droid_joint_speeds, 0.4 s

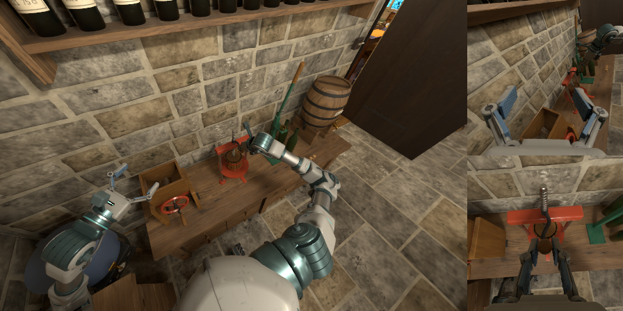R joints 37 61 -22 122 -130 86 40, 523 -360 1070, 65 -3 -76, -4 -100 0, 24. L joints 42 35 -13 142 -120 64 -7, 428 76 1275, 62 -78 -7, -72 -54 -43, 96. Torso joints 400. Base. Camera 64 -41 1697, 54 -31 -79, -50 -87 0

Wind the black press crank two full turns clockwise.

[0.01, -0.01, -0.01, -0.01, 0.00, 0.01, -0.01, 0.55, 0.01, -0.01, -0.01, 0.00, -0.01, 0.01, 0.00, 0.00, 0.000, 0.000, 0.000, 0.000]
